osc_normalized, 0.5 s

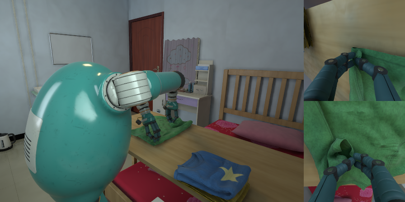R 585 42 857, 6 0 -100, -3 100 0, 0, tips 0 -6 147, 12 5 147, -12 6 147. L 317 -65 849, 2 -50 -87, -3 87 -50, 0, tips 0 8 145, 12 -5 147, -12 -5 147. Base. Camera -276 -666 1273, 66 71 -24, 73 -68 1

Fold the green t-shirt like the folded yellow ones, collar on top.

[0.015, 0.068, -0.046, 0.003, -0.067, 0.006, 1.00, 0.000, 0.000, 0.000, 0.000, 0.000, 0.000, 0.000, 0.000, 0.000, -0.011, 0.054, -0.019, 0.000, 0.000, 0.000, 1.00, 0.000, 0.000, 0.000, 0.000, 0.000, 0.000, 0.000, 0.000, 0.000, 0.000, 0.000, 0.000]
